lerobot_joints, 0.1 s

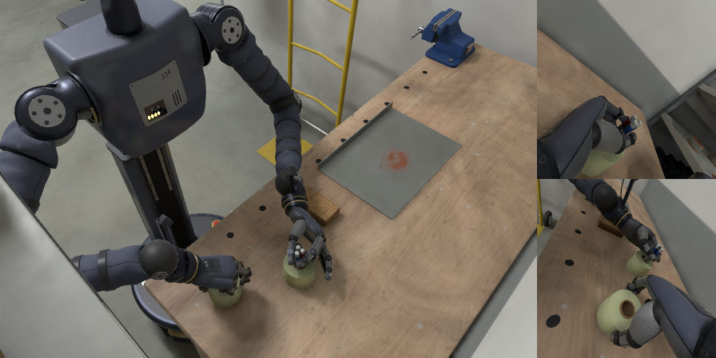R joints 48 56 -67 119 66 -52 -3, 439 -136 50, 0 0 -100, 49 87 0, 69, tips 15 6 124, 24 90 125, 6 90 125, -10 41 62, -21 40 56. L joints 14 29 -46 104 -25 -16 141, 539 5 90, 33 -94 -14, -94 -33 0, 0, tips 18 -37 125, 21 -55 125, 6 -34 78, -14 -121 116, -31 -112 97. Torso joints 766. Camera 823 -350 933, -46 44 -77, 71 70 -2
{"right_j1.pos": 47.6, "right_j2.pos": 56.0, "right_j3.pos": -66.7, "right_j4.pos": 118.8, "right_j5.pos": 66.4, "right_j6.pos": -52.2, "right_j7.pos": -3.5, "right_grip.pos": 72, "right_thumb_x.pos": 15.1, "right_thumb_y.pos": 5.7, "right_thumb_z.pos": 124.2, "right_index_x.pos": 24.2, "right_index_y.pos": 89.7, "right_index_z.pos": 125.2, "right_middle_x.pos": 6.1, "right_middle_y.pos": 90.2, "right_middle_z.pos": 124.9, "right_ring_x.pos": -10.1, "right_ring_y.pos": 40.8, "right_ring_z.pos": 61.5, "right_little_x.pos": -20.9, "right_little_y.pos": 39.8, "right_little_z.pos": 56.2, "left_j1.pos": 14.2, "left_j2.pos": 29.3, "left_j3.pos": -45.7, "left_j4.pos": 104.5, "left_j5.pos": -25.1, "left_j6.pos": -15.9, "left_j7.pos": 141.1, "left_grip.pos": 0, "left_thumb_x.pos": 18.0, "left_thumb_y.pos": -37.1, "left_thumb_z.pos": 124.6, "left_index_x.pos": 20.7, "left_index_y.pos": -55.3, "left_index_z.pos": 125.0, "left_middle_x.pos": 5.6, "left_middle_y.pos": -33.8, "left_middle_z.pos": 78.0, "left_ring_x.pos": -14.2, "left_ring_y.pos": -120.9, "left_ring_z.pos": 116.0, "left_little_x.pos": -31.4, "left_little_y.pos": -111.7, "left_little_z.pos": 97.3, "t1.pos": 766.1}

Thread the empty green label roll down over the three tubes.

{"right_j1.pos": 47.6, "right_j2.pos": 56.1, "right_j3.pos": -66.7, "right_j4.pos": 118.8, "right_j5.pos": 66.5, "right_j6.pos": -52.2, "right_j7.pos": -3.5, "right_grip.pos": 57, "right_thumb_x.pos": 16.1, "right_thumb_y.pos": 29.3, "right_thumb_z.pos": 122.0, "right_index_x.pos": 22.9, "right_index_y.pos": 77.9, "right_index_z.pos": 125.0, "right_middle_x.pos": 6.2, "right_middle_y.pos": 80.5, "right_middle_z.pos": 124.0, "right_ring_x.pos": -10.1, "right_ring_y.pos": 41.7, "right_ring_z.pos": 57.5, "right_little_x.pos": -21.2, "right_little_y.pos": 40.7, "right_little_z.pos": 53.2, "left_j1.pos": 14.2, "left_j2.pos": 29.3, "left_j3.pos": -45.7, "left_j4.pos": 104.4, "left_j5.pos": -25.1, "left_j6.pos": -15.8, "left_j7.pos": 141.2, "left_grip.pos": 0, "left_thumb_x.pos": 18.3, "left_thumb_y.pos": -37.3, "left_thumb_z.pos": 124.7, "left_index_x.pos": 20.7, "left_index_y.pos": -54.9, "left_index_z.pos": 124.9, "left_middle_x.pos": 5.7, "left_middle_y.pos": -33.9, "left_middle_z.pos": 78.1, "left_ring_x.pos": -14.2, "left_ring_y.pos": -120.9, "left_ring_z.pos": 116.0, "left_little_x.pos": -31.3, "left_little_y.pos": -112.0, "left_little_z.pos": 97.0, "t1.pos": 766.0}
